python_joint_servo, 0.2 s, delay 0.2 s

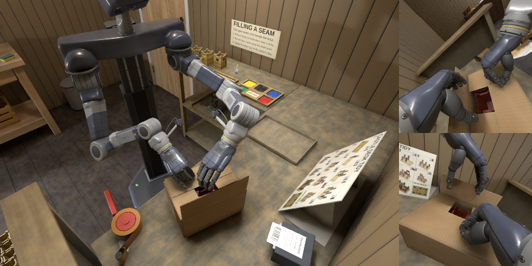R joints 7 35 -45 97 7 -72 51, 552 35 163, 19 37 -91, 98 -1 20, 0, tips 14 41 123, 21 50 125, 4 49 125, -11 46 119, -27 87 110. L joints 18 78 -54 47 89 -80 -53, 638 77 237, 3 -8 -100, -27 96 -8, 78, tips 15 1 125, 21 -91 126, 4 -92 125, -12 -90 121, -28 -97 106. Torso joints 612. Base. Camera 1048 -147 862, -67 31 -67, 44 90 -3
right.servo_j([0.129, 0.609, -0.785, 1.698, 0.116, -1.254, 0.883])
right.gripper.move(0.000)
right.move_thumb(0.014, 0.041, 0.123)
right.move_index(0.021, 0.050, 0.125)
right.move_middle(0.004, 0.049, 0.125)
right.move_ring(-0.011, 0.046, 0.119)
right.move_little(-0.027, 0.087, 0.110)
left.servo_j([0.322, 1.365, -0.945, 0.827, 1.549, -1.403, -0.918])
left.gripper.move(0.078)
left.move_thumb(0.015, 0.001, 0.125)
left.move_index(0.021, -0.091, 0.126)
left.move_middle(0.004, -0.092, 0.125)
left.move_ring(-0.012, -0.090, 0.121)
left.move_little(-0.028, -0.097, 0.106)
torso.move(0.612)
base.move(0.000, 0.000, 0.000)

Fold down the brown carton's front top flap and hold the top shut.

right.servo_j([0.135, 0.600, -0.786, 1.691, 0.117, -1.246, 0.879])
right.move_thumb(0.015, 0.043, 0.122)
right.move_index(0.021, 0.049, 0.126)
right.move_ring(-0.012, 0.051, 0.122)
right.move_little(-0.027, 0.090, 0.109)
left.servo_j([0.403, 1.354, -0.925, 0.957, 1.473, -1.290, -0.491])
left.gripper.move(0.051)
left.move_thumb(0.015, -0.015, 0.125)
left.move_index(0.021, -0.080, 0.126)
left.move_middle(0.004, -0.079, 0.126)
left.move_ring(-0.012, -0.079, 0.121)
left.move_little(-0.027, -0.083, 0.109)
